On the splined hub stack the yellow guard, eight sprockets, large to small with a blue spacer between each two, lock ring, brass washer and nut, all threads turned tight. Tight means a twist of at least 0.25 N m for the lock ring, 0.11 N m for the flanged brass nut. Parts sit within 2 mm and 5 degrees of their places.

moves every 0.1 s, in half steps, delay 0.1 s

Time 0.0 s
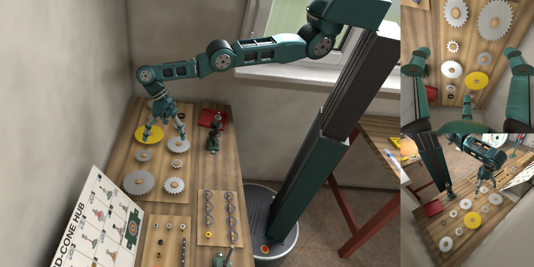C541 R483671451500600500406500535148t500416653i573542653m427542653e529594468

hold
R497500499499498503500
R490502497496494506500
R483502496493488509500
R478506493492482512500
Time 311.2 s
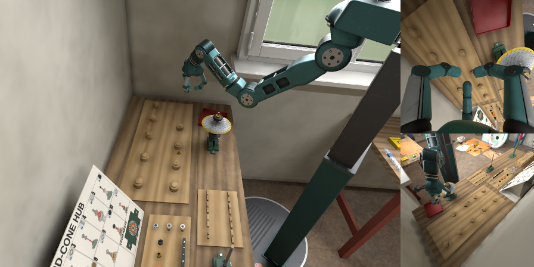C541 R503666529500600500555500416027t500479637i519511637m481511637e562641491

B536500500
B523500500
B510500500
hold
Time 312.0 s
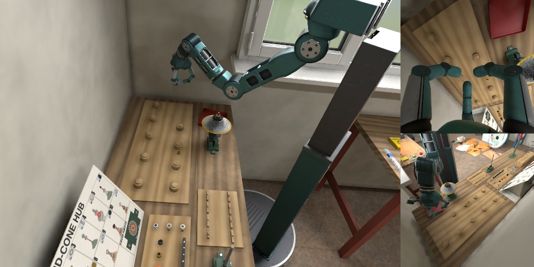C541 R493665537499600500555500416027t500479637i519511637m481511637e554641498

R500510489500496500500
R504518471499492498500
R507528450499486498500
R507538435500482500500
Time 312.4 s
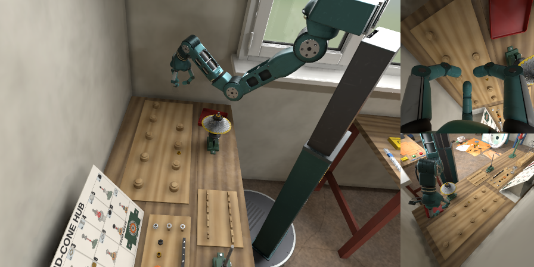C541 R493667535500600500557500418027t500479637i519511637m481511637e556642496

R508554420500476500500
R507560407500472500500
R509562402500470500500
R509564402498468501500
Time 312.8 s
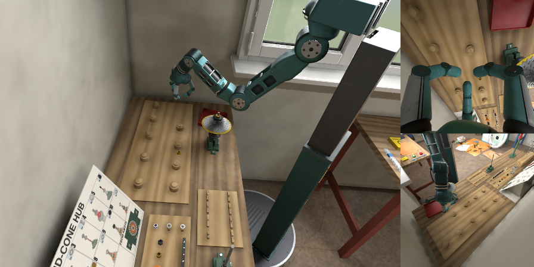C541 R495679517500600500571500430027t500479637i519511637m481511637e565651485

R509564402498468501500
R509564402498466501500
R509564402500466500500
R508562405500466500500
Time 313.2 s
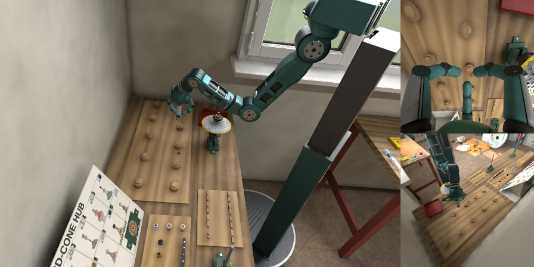C541 R497690499500600500584500446027t500479637i519511637m481511637e573656478

R509556411498470501500
R507550424498472501500
R506538442498478501500
R503528458498484501500
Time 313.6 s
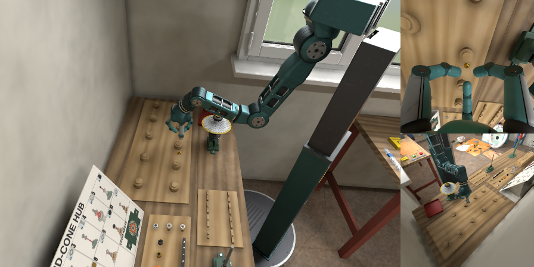C541 R499703479500600500595500468027t500479637i519511637m481511637e580659472

R501516474498492501500
R501508487500496500500
hold
R502500499
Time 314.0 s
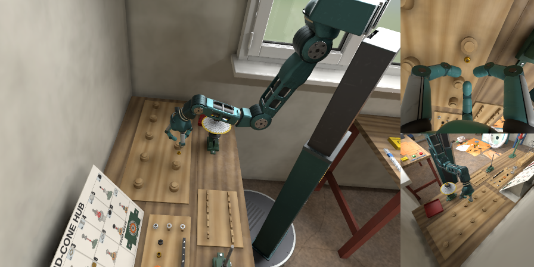C541 R499706474500600500597500474027t500479637i519511637m481511637e581659472

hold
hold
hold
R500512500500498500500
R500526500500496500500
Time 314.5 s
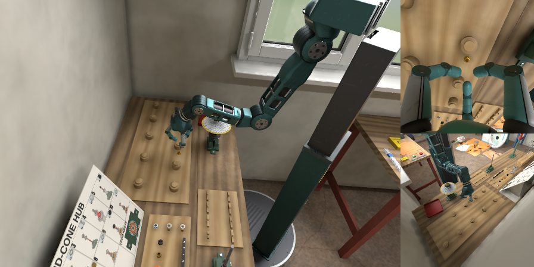C541 R499706474500600500597500474027t500479637i519511637m481511637e582659472

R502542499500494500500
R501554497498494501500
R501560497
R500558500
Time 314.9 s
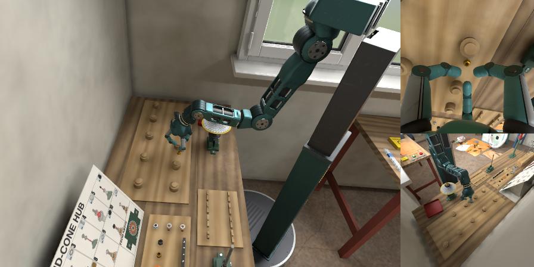C541 R499716474500600499597499478027t500479637i519511637m481511637e583659472

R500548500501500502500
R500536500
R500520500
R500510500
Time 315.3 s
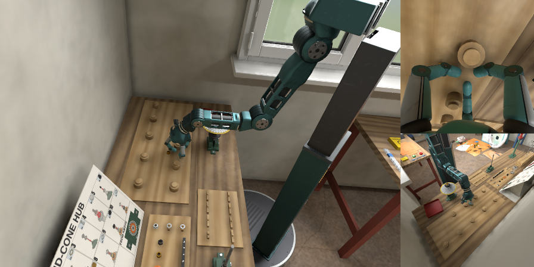C541 R500725474500600499597500478027t500479637i519511637m481511637e582659472

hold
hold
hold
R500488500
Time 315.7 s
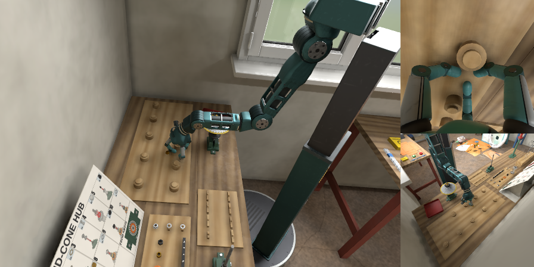C541 R499726474500600499597500478027t500479637i519511637m481511637e582659472

R500474500
R500456500
R500442500
R500434500
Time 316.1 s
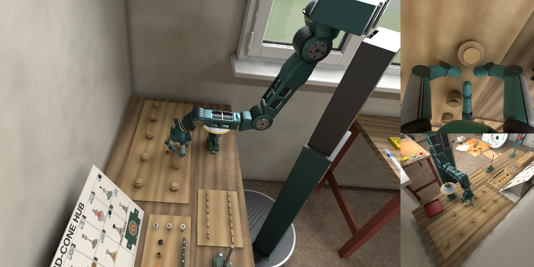C541 R499721474499600500598500478027t500479637i519511637m481511637e583660472

R500436500
R500448500
R498462501
R498476501
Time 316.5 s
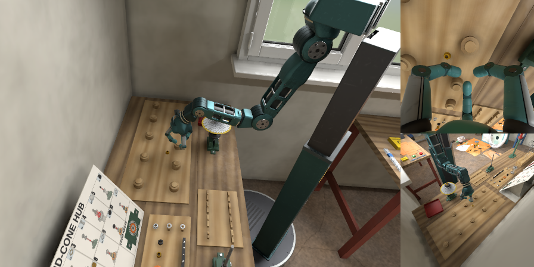C541 R500708474499600500597501478027t500479637i519511637m481511637e582659472

R500486500
hold
hold
hold
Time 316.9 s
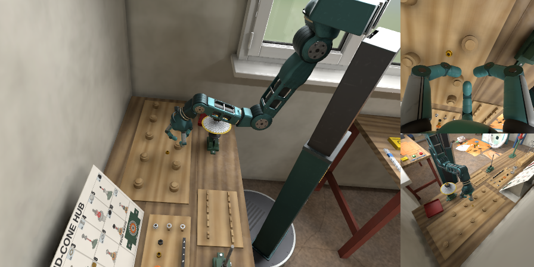C541 R500705474500600500597500478027t500479637i519511637m481511637e582659472

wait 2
R496500501500504500500
R492500501502510499500
R487500499502518499500
R482502498500524500500
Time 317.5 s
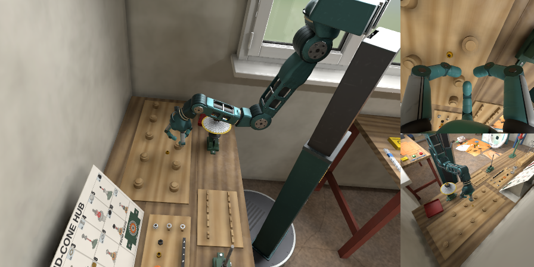C541 R498705474500600500596500471027t500479637i519511637m481511637e580659471

R478502500500530500500
R477502500500534500500
R474502499500536500500
R474502499500536500500
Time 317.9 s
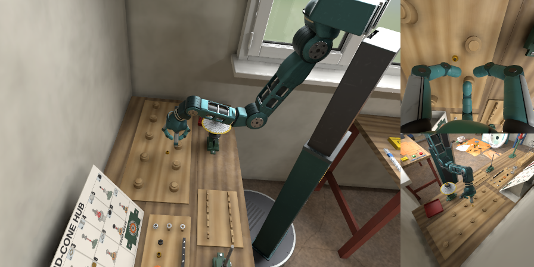C541 R493706474500600500587500450027t500479637i519511637m481511637e574656470

R474502499500536500500
R474502499500536500500
R478502498500534500500
R480500499500528500500
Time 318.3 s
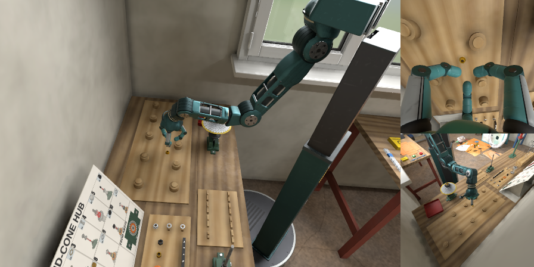C541 R488706474500600500571500430027t500479637i519511637m481511637e566653468

R485500499502522499500
R489500500502516499500
R496502500500510500500
R497500499
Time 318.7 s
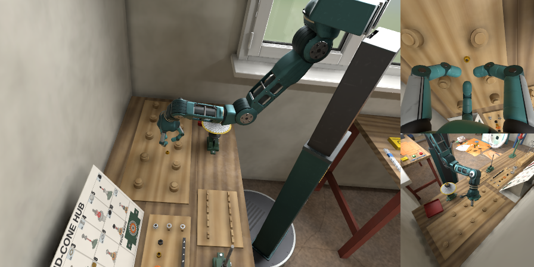C541 R486706474500600500562500421027t500479637i519511637m481511637e562650467

hold
hold
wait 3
R501512502
R501526502
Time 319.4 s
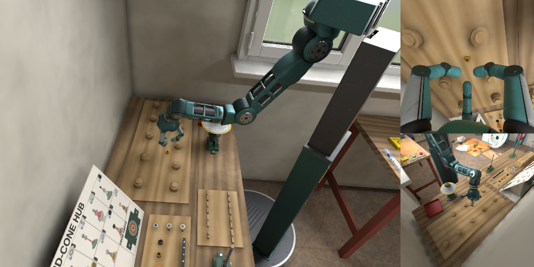C541 R486706473500600500561500421027t500479637i519511637m481511637e562650467

R500544500500502500500
R500554500501502502500
R500560500
R500558500
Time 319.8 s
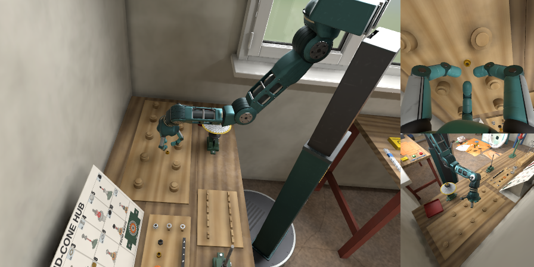C541 R486716474500600500561500421027t500479637i519511637m481511637e561650467

R500548500
R500536500
R500522500
R500510500
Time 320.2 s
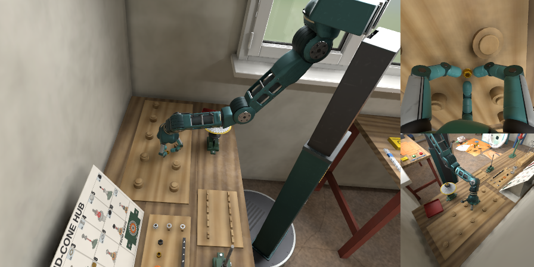C541 R486725474500600500561500421027t500479637i519511637m481511637e559649467

R500502500
hold
hold
Rt500505500i496497500m504497500
hold
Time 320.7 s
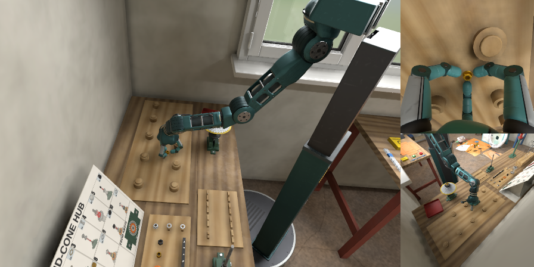C541 R486726474500600500561500421027t500479637i519511637m481511637e559649467

Rt500505500i496497500m504497500
Rt500504500i495497500m505497500
Rt500504500i495497500
Rt500504500i495497500m505497500
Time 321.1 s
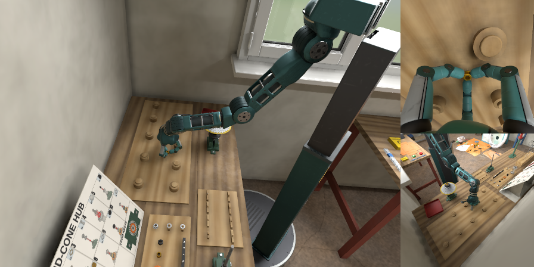C541 R486726474500600500561500421014t500485637i513508637m486508637e559649467

Rt500500499i498499498m502499498
Rt500503497i494497495m506497495
Rt500505495i491495492m509495492
hold
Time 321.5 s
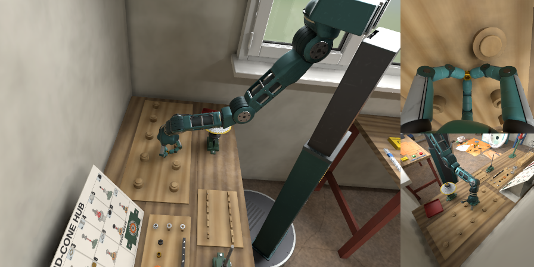C541 R486726474500600500561500421014t500486636i513508637m487508637e559649467

hold
hold
R500492500
R500480500
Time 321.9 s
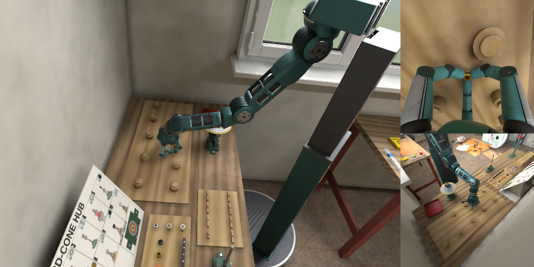C541 R486725474500600500561500421014t500486636i513508637m487508637e559649467

R500460500
R500446500
R500434500
R500430500
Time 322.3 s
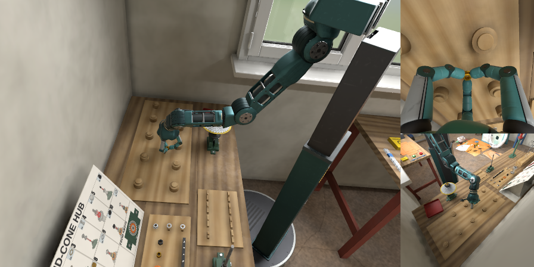C541 R485715474499600500561501421014t500486636i513508637m487508637e562650467

R503440501
R501456502
R501474502
R498486501
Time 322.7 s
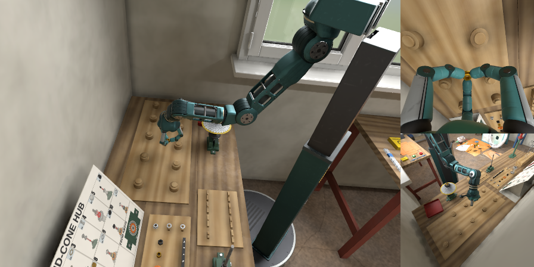C541 R486705474499600500561501421014t500486636i513508637m487508637e562651467

R500494500
hold
hold
hold
B496500500
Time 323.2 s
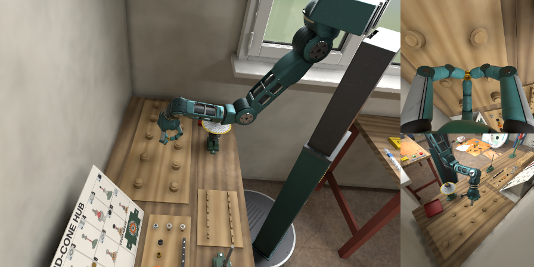C541 R486704474500600500561500421014t500486636i513508637m487508637e562651467

B486500500
B470500501
B456500501
B445500501
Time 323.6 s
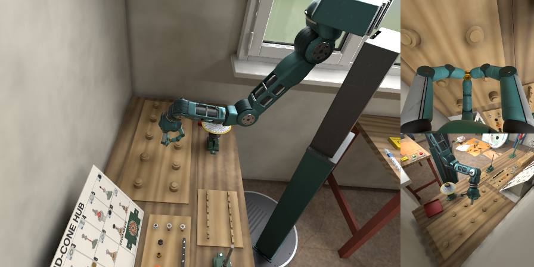C541 R491705469500600500561500421014t500486636i513508637m487508637e570650460

B441500501
B441500501
B447500501
B457500501
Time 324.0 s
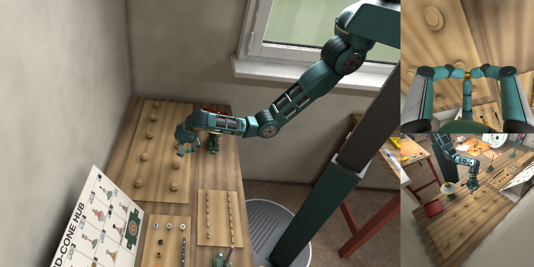C541 R510704452499600500561501421014t500486636i513508637m487508637e588651444

B472500501
B487500500
Rt500505497i490495492m510495492
hold
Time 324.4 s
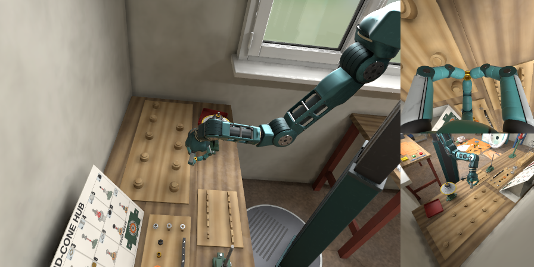C541 R518704445499600501561501421014t500486636i513508637m487508637e594651439

hold
hold
hold
hold
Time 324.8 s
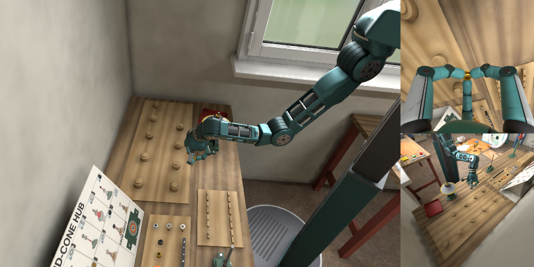C541 R517705446500600500561500421014t500486636i513508637m487508637e593651440

hold
hold
R503494507
R508486516499498498500
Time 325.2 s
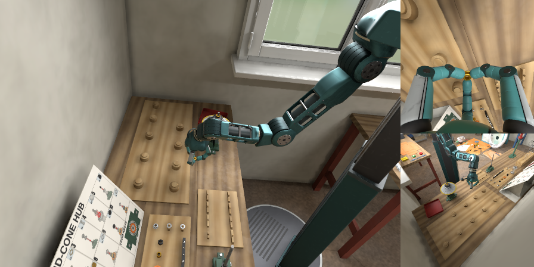C541 R517705446500600500561500421014t500486636i513508637m487508637e594651440

R515474528499496498500
R520462541500496500500
R529448558500494500500
R536440570500492500500
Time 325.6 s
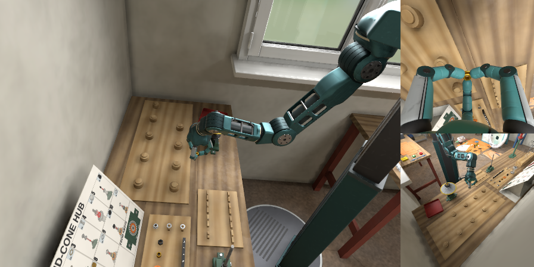C541 R520698452500600500563500423014t500486636i513508637m487508637e597653443

R538434575500492500500
R538434577502494499500
R536434576501494497500
R538434575499494498500
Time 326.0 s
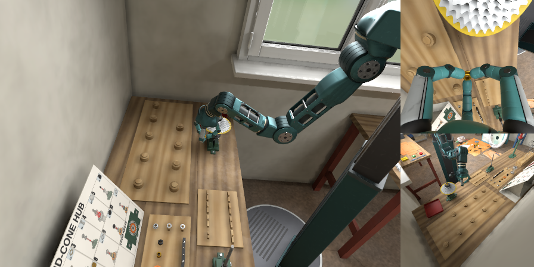C541 R528685468499600500567501426014t500486636i513508637m487508637e600654449

R537434578500494500500
R538440577500494500500
R537454574
R533472569499496498500
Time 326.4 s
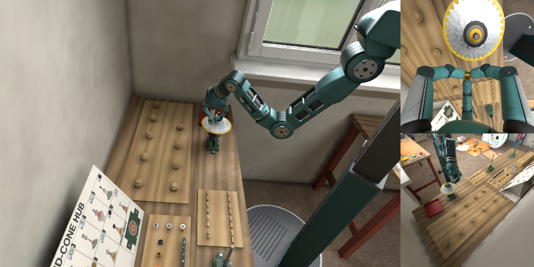C541 R536672484499600500570500429014t500486636i513508637m487508637e599653457

R526486556501496497500
R520494541
R511498524500498500500
R507500512
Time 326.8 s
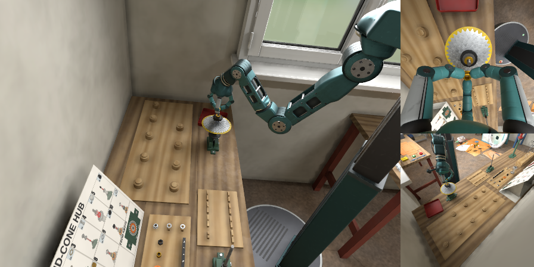C541 R541669494500600500572500430014t500486636i513508637m487508637e600653461

hold
hold
R500500500
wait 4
R500502500
R500506500
